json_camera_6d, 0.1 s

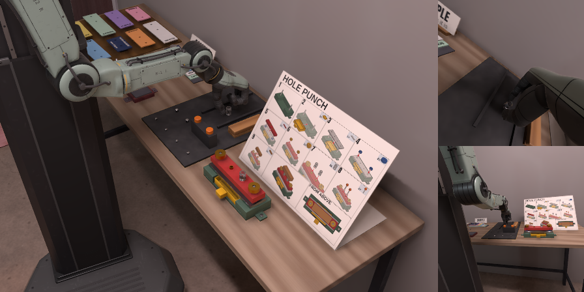R 31 -120 1516, 0 76 65, 83 -36 42, 13, tips 19 33 148, 21 79 150, 8 52 90, -13 49 79. Base. Camera 921, 0 -76 -65
{"arm": {"position": [0.031, -0.120, 1.516], "rotation": [-0.553, -0.543, 0.632, 0.833, -0.360, 0.419], "gripper": 0.013, "thumb": [0.019, 0.033, 0.148], "index": [0.021, 0.079, 0.150], "middle": [0.008, 0.052, 0.090], "ring": [-0.013, 0.049, 0.079]}, "base": [0.000, 0.000, 0.000]}

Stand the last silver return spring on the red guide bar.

{"arm": {"position": [0.031, -0.121, 1.516], "rotation": [-0.553, -0.543, 0.632, 0.833, -0.361, 0.419], "gripper": 0.011, "thumb": [0.019, 0.036, 0.148], "index": [0.021, 0.075, 0.150], "middle": [0.008, 0.052, 0.090], "ring": [-0.013, 0.049, 0.079]}, "base": [0.000, 0.000, 0.000]}
